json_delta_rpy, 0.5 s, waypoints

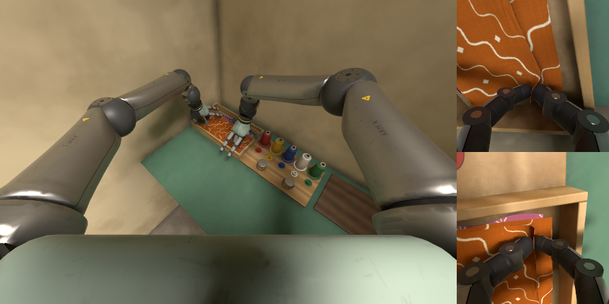R 585 -47 844, -17 16 -97, -73 64 23, 0, tips 0 -8 145, 23 101 130, 0 8 147, -23 102 130. L 750 137 844, 30 -9 -95, -42 88 -21, 0, tips 0 9 145, 23 -100 132, 0 -8 147, -23 -99 132. Base. Head 0 56. Camera 125 0 1461, 56 0 -83, 0 -100 0

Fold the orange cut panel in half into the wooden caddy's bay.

{"right": {"position": {"x": 2.0, "y": -2.0, "z": 2.6}, "grip": 0.08, "thumb": {"thumb_x": 0.0, "thumb_y": -7.3, "thumb_z": 0.1}, "index": {"index_x": 0.0, "index_y": 1.3, "index_z": -1.1}, "middle": {"middle_x": 0.0, "middle_y": 5.8, "middle_z": -0.2}, "ring": {"ring_x": 0.0, "ring_y": 0.4, "ring_z": -0.3}}, "left": {"position": {"x": 1.3, "y": -4.0, "z": 3.5}, "grip": 0.09, "thumb": {"thumb_x": 0.0, "thumb_y": 7.8, "thumb_z": 0.0}, "index": {"index_x": 0.0, "index_y": -2.4, "index_z": -2.6}, "middle": {"middle_x": 0.0, "middle_y": -5.9, "middle_z": -0.4}, "ring": {"ring_x": 0.0, "ring_y": -2.6, "ring_z": -2.1}}, "base": {"forward": 0.0, "left": 0.1, "turn_left": 0.0}}
